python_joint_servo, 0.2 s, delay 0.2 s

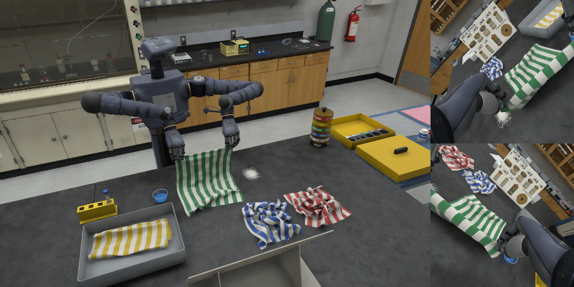R joints 116 24 -113 124 -118 73 -76, 471 -34 162, 5 0 -100, 100 5 5, 0, tips 13 38 125, 19 52 126, 4 52 126, -13 47 122, -27 49 109. L joints 80 64 -75 127 60 -71 51, 494 203 162, 4 -1 -100, -96 27 -4, 0, tips 13 -40 125, 22 -49 125, 4 -50 125, -13 -47 122, -28 -49 109. Torso joints 727. Base. Camera 1548 -286 899, -79 32 -52, 40 91 -5
right.servo_j([2.025, 0.419, -1.974, 2.166, -2.057, 1.273, -1.319])
right.gripper.move(0.000)
right.move_thumb(0.013, 0.038, 0.125)
right.move_index(0.019, 0.052, 0.126)
right.move_middle(0.004, 0.052, 0.126)
right.move_ring(-0.013, 0.047, 0.122)
right.move_little(-0.027, 0.049, 0.109)
left.servo_j([1.395, 1.111, -1.313, 2.223, 1.047, -1.237, 0.884])
left.gripper.move(0.000)
left.move_thumb(0.013, -0.040, 0.125)
left.move_index(0.022, -0.049, 0.125)
left.move_middle(0.004, -0.050, 0.125)
left.move_ring(-0.013, -0.047, 0.122)
left.move_little(-0.028, -0.049, 0.109)
torso.move(0.727)
base.move(0.000, 0.000, 0.000)

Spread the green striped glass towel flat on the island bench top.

right.servo_j([1.961, 0.379, -2.013, 2.241, -2.091, 1.288, -1.200])
right.move_thumb(0.017, 0.065, 0.115)
right.move_index(0.019, 0.038, 0.120)
right.move_middle(0.005, 0.043, 0.122)
right.move_little(-0.028, 0.049, 0.109)
left.servo_j([1.313, 1.166, -1.355, 2.313, 0.997, -1.237, 0.937])
left.move_thumb(0.017, -0.065, 0.115)
left.move_index(0.019, -0.036, 0.119)
left.move_middle(0.005, -0.044, 0.122)
torso.move(0.728)
